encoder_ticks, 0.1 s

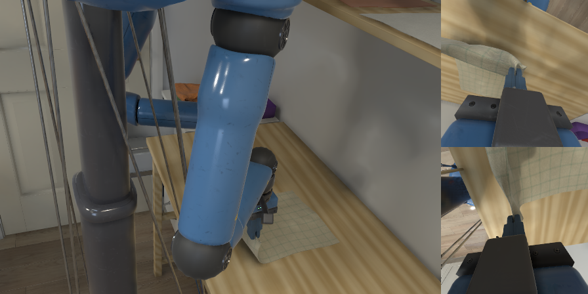R joints -43 -27 121 -1 -90 -45, 232 -81 907, 7 3 -100, 100 -4 7, 3. L joints -28 -33 124 0 -85 -146, 239 133 908, 10 -5 -99, -10 99 -6, 3. Torso joints 821. Base. Camera -234 -774 1665, 38 76 -52, 91 -41 7
1559,1739,3424,2033,1029,1540,3,1729,1677,3456,2043,1084,387,3,821,0,0,2048

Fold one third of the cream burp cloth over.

1566,1746,3417,2034,1029,1532,6,1741,1684,3453,2045,1081,369,6,821,0,0,2048
